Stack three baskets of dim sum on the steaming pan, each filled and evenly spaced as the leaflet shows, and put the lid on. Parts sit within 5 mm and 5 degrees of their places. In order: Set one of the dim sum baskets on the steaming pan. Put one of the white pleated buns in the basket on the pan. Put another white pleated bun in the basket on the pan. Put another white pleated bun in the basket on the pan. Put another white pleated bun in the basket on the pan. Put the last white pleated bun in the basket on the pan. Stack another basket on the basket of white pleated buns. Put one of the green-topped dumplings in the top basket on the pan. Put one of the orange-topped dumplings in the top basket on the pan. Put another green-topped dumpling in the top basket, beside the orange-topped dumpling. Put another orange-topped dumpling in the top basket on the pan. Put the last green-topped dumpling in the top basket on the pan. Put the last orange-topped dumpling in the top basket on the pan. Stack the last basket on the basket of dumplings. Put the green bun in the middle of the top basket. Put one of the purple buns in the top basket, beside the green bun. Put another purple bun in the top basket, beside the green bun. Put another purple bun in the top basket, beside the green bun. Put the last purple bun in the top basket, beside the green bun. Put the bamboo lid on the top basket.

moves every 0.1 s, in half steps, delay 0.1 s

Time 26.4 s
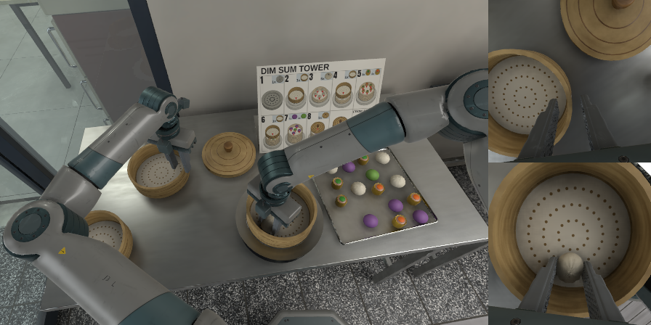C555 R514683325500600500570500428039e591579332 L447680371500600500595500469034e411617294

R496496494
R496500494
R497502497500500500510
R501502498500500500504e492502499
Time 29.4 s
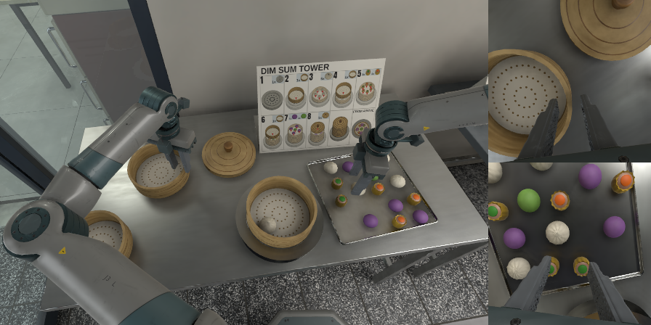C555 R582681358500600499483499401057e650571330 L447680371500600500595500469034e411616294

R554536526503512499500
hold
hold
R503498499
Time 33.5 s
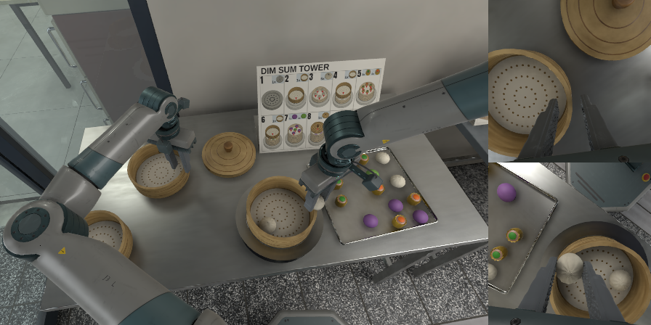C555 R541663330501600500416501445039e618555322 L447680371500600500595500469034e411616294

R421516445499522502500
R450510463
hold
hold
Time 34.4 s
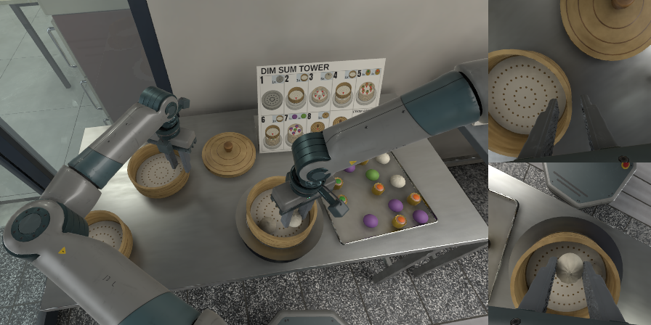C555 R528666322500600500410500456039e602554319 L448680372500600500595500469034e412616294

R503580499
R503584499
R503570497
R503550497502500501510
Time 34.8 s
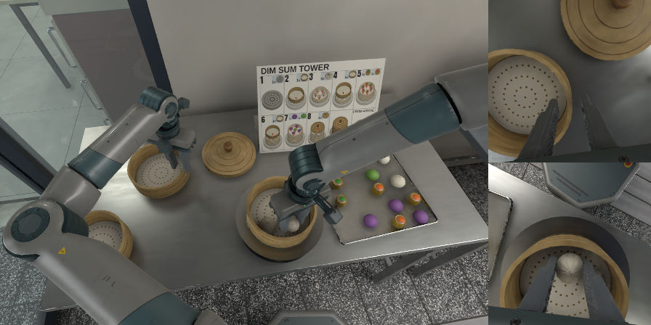C555 R528676322500600499410500456039e597558321 L447680371500600500595500469034e411616294

R503526497502500501504
hold
R501502498
R503500499500500500510
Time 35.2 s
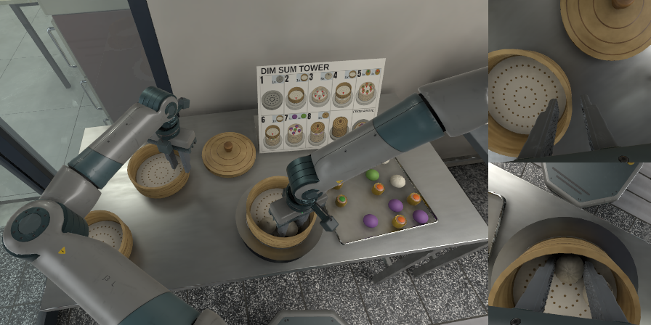C555 R528683322500600500410500456043e594560322 L447680371500600500595500469034e411616294

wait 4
R501498498
hold
hold
R501470498
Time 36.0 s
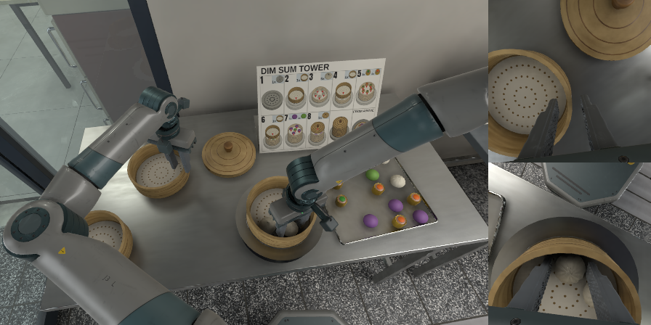C555 R528683322500600500410500456053e594561322 L447680371500600500595500469034e411616294

R503440499
R504404501
R509386506500498500504 L503496497
R526388527500494500500
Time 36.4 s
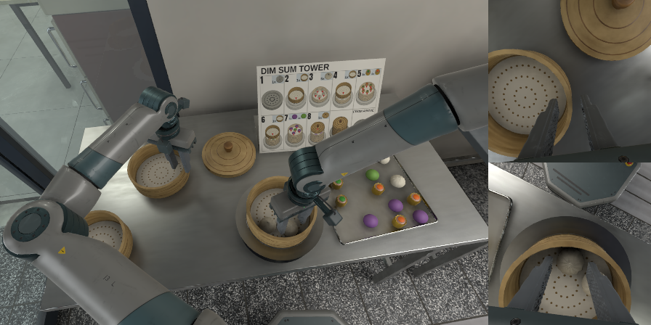C555 R528676322500600500410500456053e597557320 L447680372500600500595500469034e412616294

R547406555500490500500
R567436580500488500500
R580464596500488500500
R584490602500488500500
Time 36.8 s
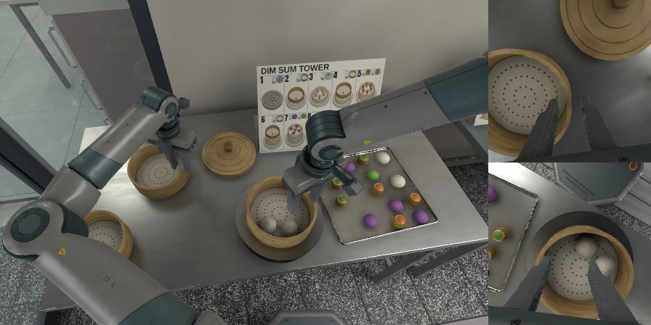C555 R534659329500600500412500452057e610553320 L448680371500600500595500469034e412616294

R585510605501486498500
R583526606501486498500
R581538605501486498500e556554537
R576550601500486500500e550560537
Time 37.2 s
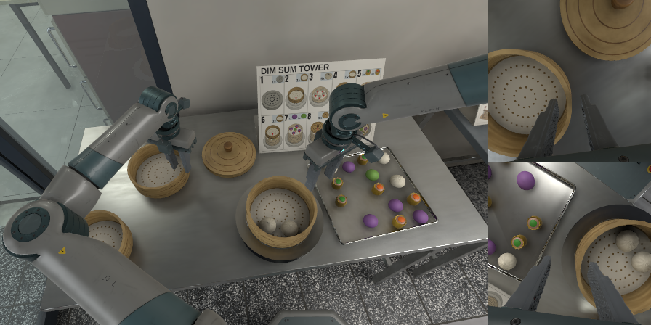C555 R549660349500600500417500445057e624559326 L448680371500600500595500469034e411616294

R573560598500486500500
R569570596502486501500
R564578594503486499500
R561582591503486499500
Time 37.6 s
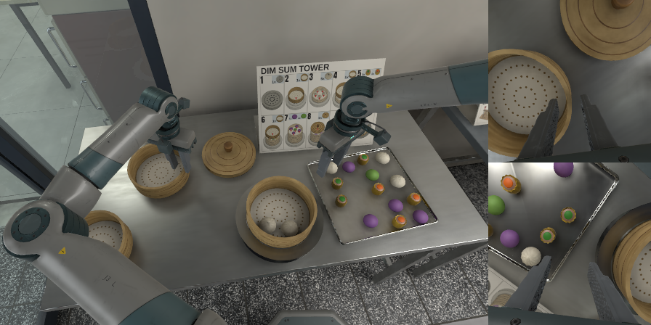C555 R560670365500600499421499438057e632569332 L448680371500600500595500469034e411616294

R558582587503488499500
R551574576502490501500
R542560562
R528538539
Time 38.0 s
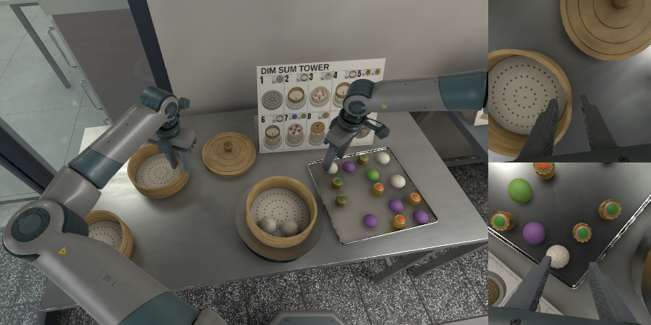C555 R569684379500600499426499433057e636582337 L448680371500600500595500469034e411616294

R514518519
hold
hold
hold
R501520496
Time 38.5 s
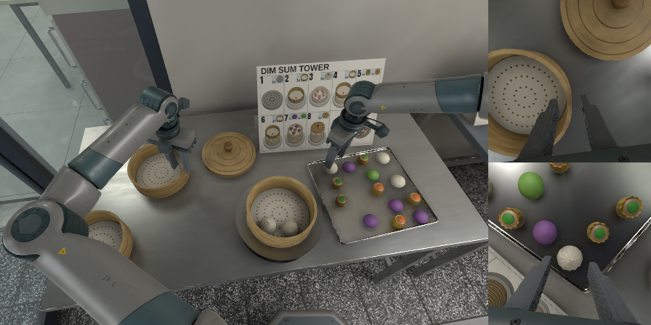C555 R571687383500600500426500432057e637586339 L448680371500600500595500469034e411616294

R501540496
R501554496e484530513
R501554498500500500497
R501542498
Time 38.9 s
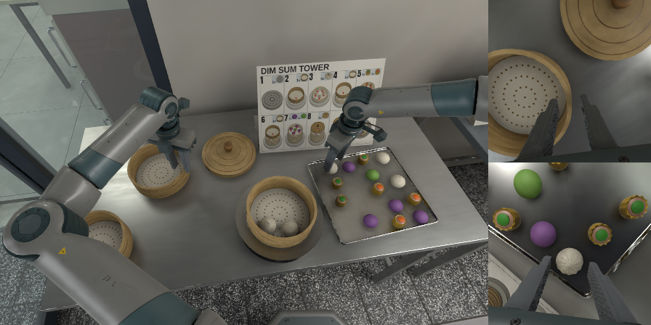C555 R571691383500600500426500432057e636589340 L448680371500600500595500469034e411616294

R501532498500500500497
R503518499
R503508499
hold
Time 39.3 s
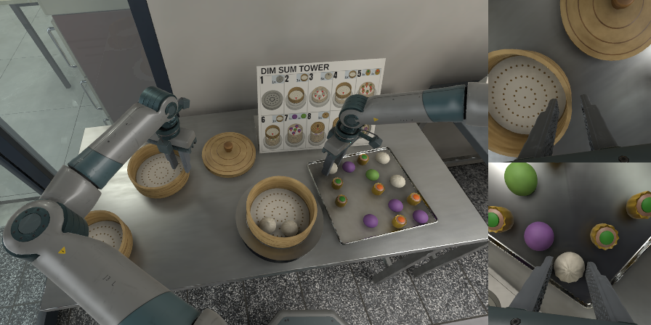C555 R571698383500600499426500432051e635592341 L448680371500600500595500469034e411616294

R501500496502500501497
hold
R503498499502500501497
R503498499500500500500
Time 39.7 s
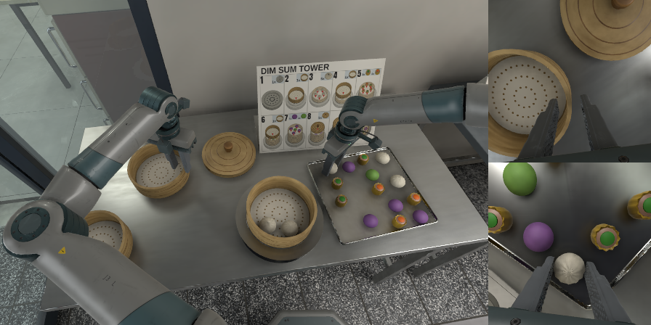C555 R571699383500600500426500432048e635592341 L448680371500600500595500469034e411616294

R501498498500500500497
R501498498
hold
hold
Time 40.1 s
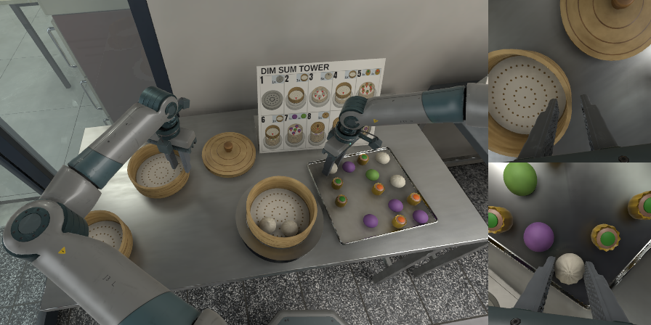C555 R571699383500600500426500432045e635592341 L448680371500600500595500469034e411616294

R501468498500500500497
R501434498500498500496
R501394498500490500508
R502372494500478500500
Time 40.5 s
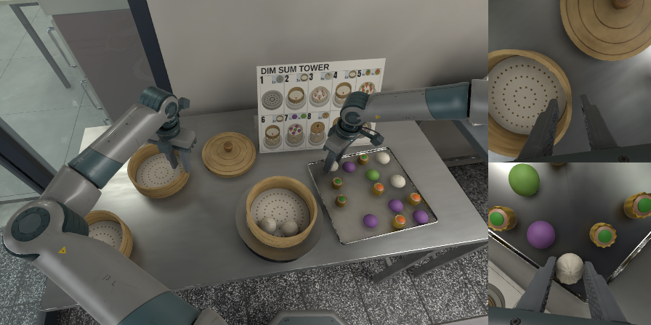C555 R571693383500600500427500432042e635590341 L448680372500600500595500469034e411616294

R496362488500466500508
R487368478500458500500
R471386458498454499500e494450478
R457408440498450499500e482452480
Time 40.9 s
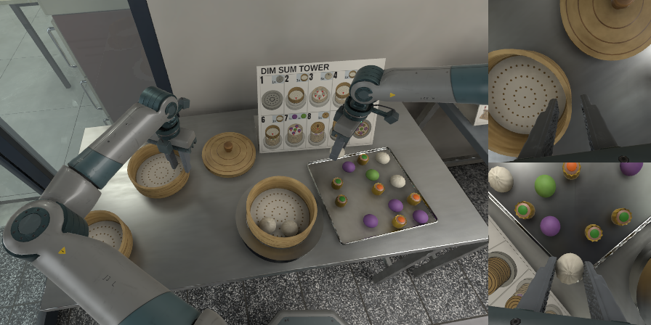C555 R570672381500600501440500420041e638580337 L448680371500600500595500469034e411616294

R443440421498450499500
R435466410500450500500
R432488404500450500500
R429498401500450500500
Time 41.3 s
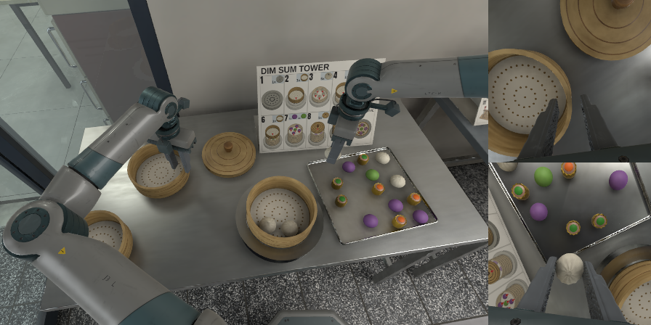C555 R562663371500600500462500408041e636573333 L447680371500600500595500469034e411616294

R428504398497450501500
R427506398497452501500
R422510392499452502500e439498502
R422512392499454502500e432496499
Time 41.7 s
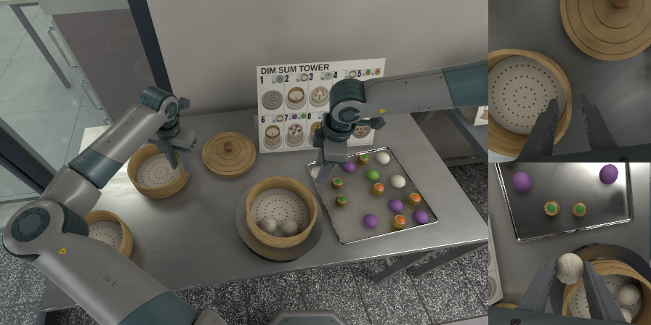C555 R549663353500600500492500400041e629571333 L448680371500600500595500469034e411616294

R428510400500462500500
R441510416500474500500
R462506444499486502500
hold
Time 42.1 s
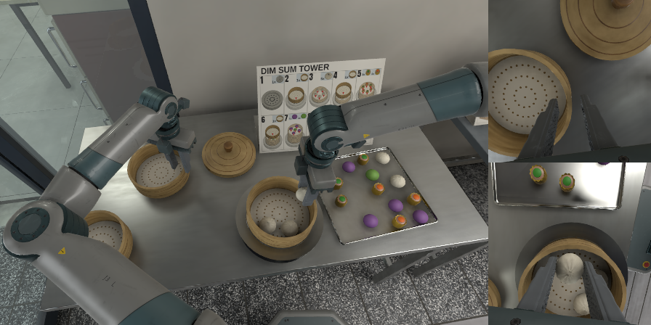C555 R537665338501600501513501401041e618570332 L447680371500600500595500469034e411616294

hold
hold
hold
hold
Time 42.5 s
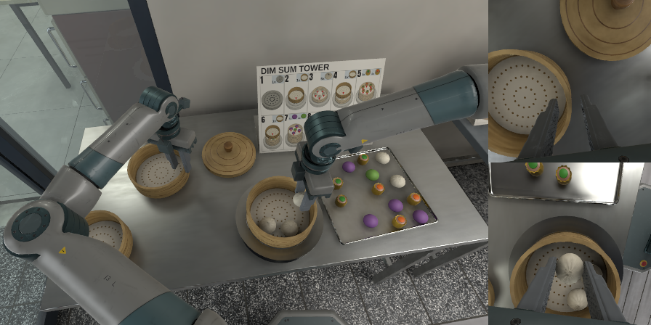C555 R536666336500600500514500401041e616570332 L448680371500600500595500469034e412616294

R501524498
R501554496
R503578497
R503584499
